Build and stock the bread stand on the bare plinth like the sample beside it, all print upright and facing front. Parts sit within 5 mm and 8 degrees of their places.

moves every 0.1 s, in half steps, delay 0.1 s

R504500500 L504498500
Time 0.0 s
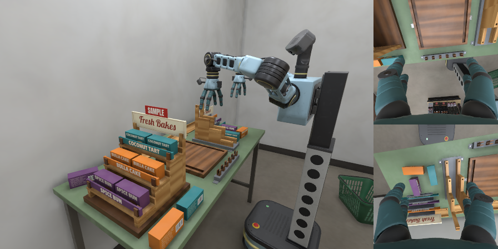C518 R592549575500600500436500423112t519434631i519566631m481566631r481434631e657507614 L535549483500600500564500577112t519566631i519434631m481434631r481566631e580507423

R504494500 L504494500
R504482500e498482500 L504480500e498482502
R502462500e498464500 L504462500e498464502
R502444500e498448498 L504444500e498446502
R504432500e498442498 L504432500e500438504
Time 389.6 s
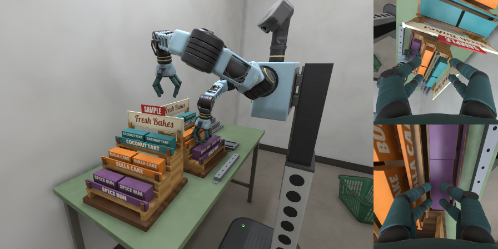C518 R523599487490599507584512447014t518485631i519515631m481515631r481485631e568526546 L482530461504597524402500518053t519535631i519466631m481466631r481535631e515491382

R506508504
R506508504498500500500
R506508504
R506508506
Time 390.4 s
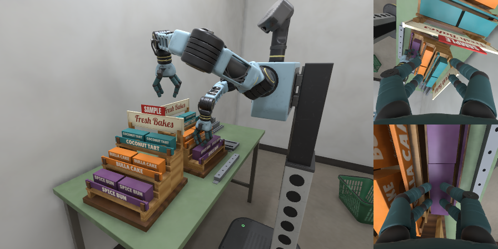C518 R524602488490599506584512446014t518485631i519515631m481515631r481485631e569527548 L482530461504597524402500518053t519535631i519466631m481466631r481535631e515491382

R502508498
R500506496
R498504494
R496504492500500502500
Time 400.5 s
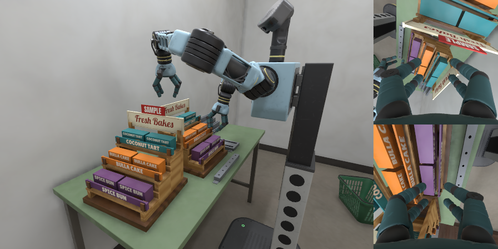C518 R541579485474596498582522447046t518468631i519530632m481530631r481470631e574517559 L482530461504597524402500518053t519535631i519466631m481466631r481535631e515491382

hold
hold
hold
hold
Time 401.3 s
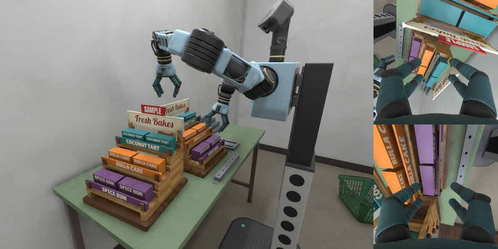C518 R541579485474596498582522447055t518464631i519536631m481535631r481464631e574517559 L482530461504597524402500518053t519535631i519466631m481466631r481535631e515491382

hold
hold
hold
hold
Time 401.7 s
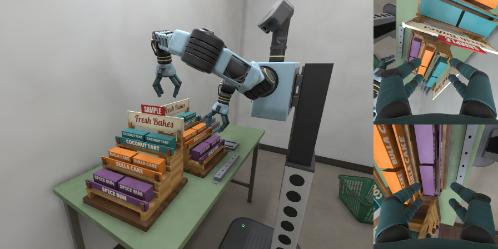C518 R541579485474596498582522447055t518464631i519536631m481535631r481464631e574517559 L482530461504597524402500518053t519535631i519466631m481466631r481535631e515491382

done
